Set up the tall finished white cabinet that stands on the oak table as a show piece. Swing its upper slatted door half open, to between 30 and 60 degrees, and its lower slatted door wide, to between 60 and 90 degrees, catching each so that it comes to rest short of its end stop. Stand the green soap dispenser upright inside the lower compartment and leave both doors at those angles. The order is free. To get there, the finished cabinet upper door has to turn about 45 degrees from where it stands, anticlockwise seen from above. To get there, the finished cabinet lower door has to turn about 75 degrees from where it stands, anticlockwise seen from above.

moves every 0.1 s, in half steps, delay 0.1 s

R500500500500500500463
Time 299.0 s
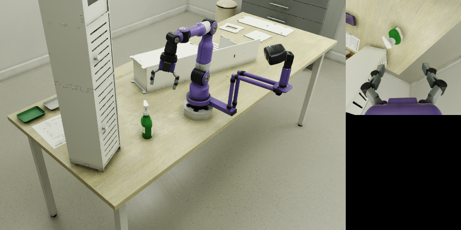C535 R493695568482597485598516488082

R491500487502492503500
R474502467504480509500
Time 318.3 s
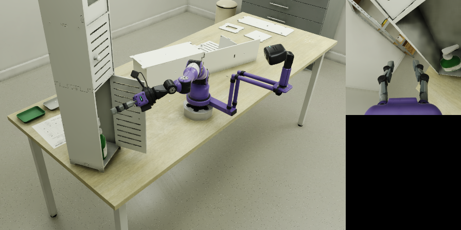C535 R455676503411530465492565575045

R510422507467488492500
R507424517466490490500
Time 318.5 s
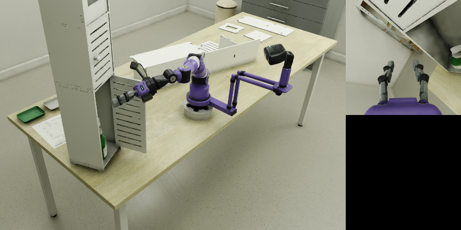C535 R456667504414528457491575566045

R507426524465490488500
R506428530465492488500
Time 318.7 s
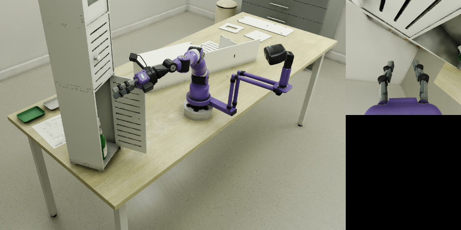C535 R457658506417525451493583555045

R506432533466492490500
R504434534466492490500
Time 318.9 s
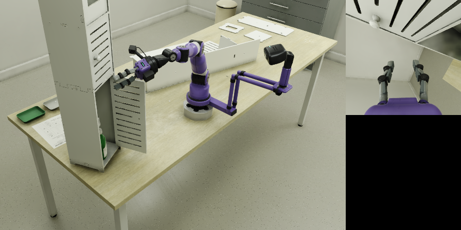C535 R457651510419522445495590543045

R504438534466492487500
R503442532466494487500
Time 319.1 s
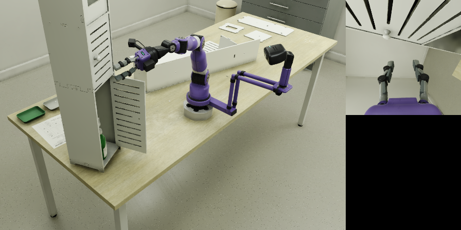C535 R458644514422518440499595531045

R493450525469496490500
R484460519474496491500
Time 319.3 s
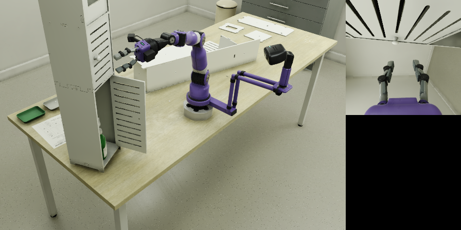C535 R457638517424514436502598519045

R488476511485498496500
hold
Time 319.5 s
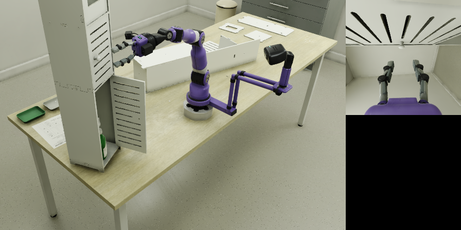C535 R456635518425511435504599512045

R500500500500500500500
hold
hold
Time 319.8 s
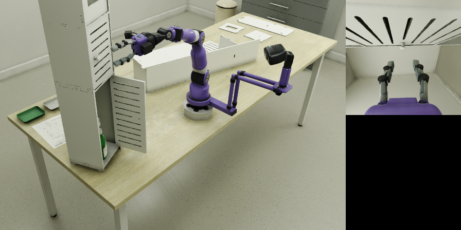C535 R456635518425511435504599512045

R482502496
R464502491
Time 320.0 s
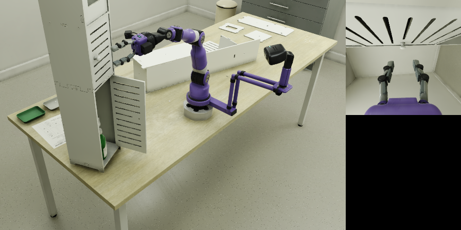C535 R455635518425511435504599512045

R457504491
R457504491
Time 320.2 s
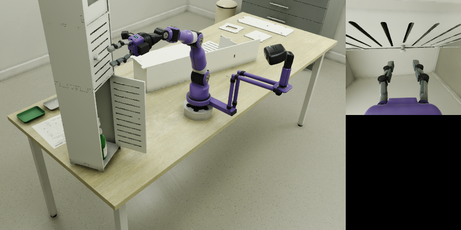C535 R451635517425511435504599512045

R464502494500502500500
R473500497
